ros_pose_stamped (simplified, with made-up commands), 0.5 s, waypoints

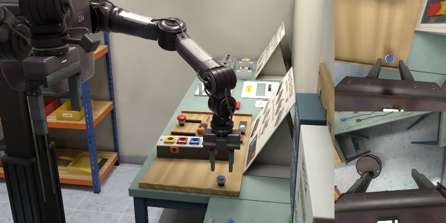R 380 -483 428, 0 0 -100, 0 -100 0, 110. L 577 40 73, 0 0 -100, 99 16 0, 44. Base. Camera 831 -1121 711, -32 88 -35, 94 33 -4
right_pose: {position: {x: 0.3802, y: -0.4833, z: 0.4276}, orientation: {x: -1.000, y: 0.000, z: 0.001, w: 0.001}}
right_gripper: {position: 0.1100}
left_pose: {position: {x: 0.5773, y: 0.0402, z: 0.0733}, orientation: {x: -0.649, y: -0.761, z: -0.001, w: 0.001}}
left_gripper: {position: 0.0439}
base: {forward: 0.0000, left: 0.0000, turn_left: 0.000}

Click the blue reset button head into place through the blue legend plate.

right_pose: {position: {x: 0.3804, y: -0.4833, z: 0.4275}, orientation: {x: -1.000, y: 0.000, z: 0.001, w: 0.001}}
left_pose: {position: {x: 0.5768, y: 0.0391, z: 0.0391}, orientation: {x: -0.646, y: -0.763, z: -0.002, w: 0.000}}
